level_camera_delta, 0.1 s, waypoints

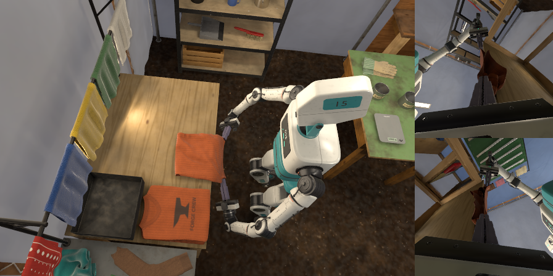R 193 1554 794, -31 -32 -90, 78 -62 -6, 2. L 177 1554 511, -20 -32 93, -78 62 4, 2. Base. Camera 2304, 5 89 45, 100 -6 0

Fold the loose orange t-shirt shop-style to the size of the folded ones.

R496505500500499503498 L496505500500500503499 B501500500
